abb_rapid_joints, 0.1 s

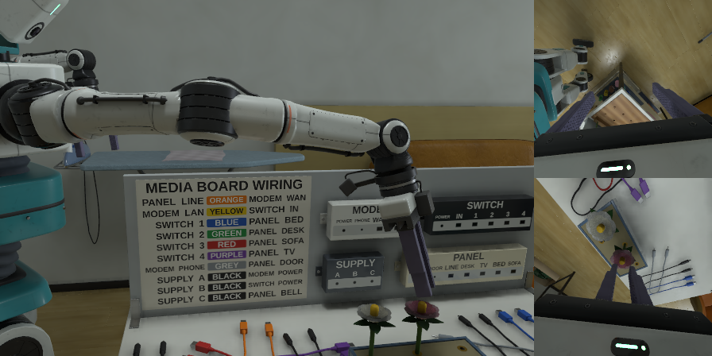R joints 105 73 -122 48 -91 69 -126, 426 -771 194, 6 -33 -94, 98 21 -1, 26. L joints 112 59 -95 121 109 -88 -10, 381 205 314, 5 -14 -99, 95 30 0, 128. Torso joints 401. Base. Camera -272 -1004 538, 74 63 -23, 65 -76 2
T_ROB_R: MoveAbsJ [105.3,73.1,-121.9,48.0,-91.2,68.8,-125.5], vmax, fine, tool0;
T_ROB_R: g_MoveTo 25.6;
T_ROB_L: MoveAbsJ [112.2,59.2,-94.8,121.0,108.6,-87.8,-10.0], vmax, fine, tool0;
T_ROB_L: g_MoveTo 128.0;
Set_torso [400.7];
Set_base [0.0,0.0,0.0];

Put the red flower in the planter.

T_ROB_R: MoveAbsJ [112.0,75.6,-122.2,60.2,-99.7,75.0,-116.2], vmax, fine, tool0;
